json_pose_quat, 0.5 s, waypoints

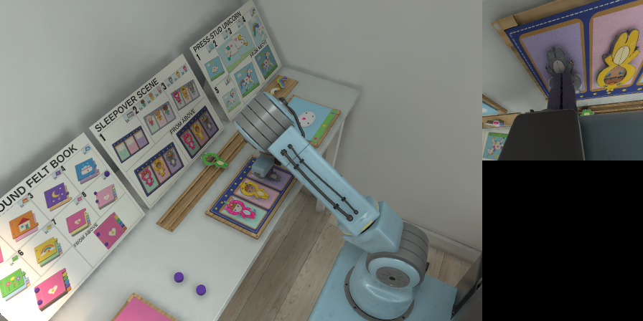R 476 -222 797, -1 -1 -100, 3 100 -1, 1. Camera 112 568 1751, 35 -59 -72, -87 -50 -1
{"arm": {"position": [0.476, -0.222, 0.797], "rotation": [0.004, -0.014, -1.000, 0.003], "gripper": 0.001}}

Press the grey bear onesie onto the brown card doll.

{"arm": {"position": [0.477, -0.222, 0.790], "gripper": 0.000}}
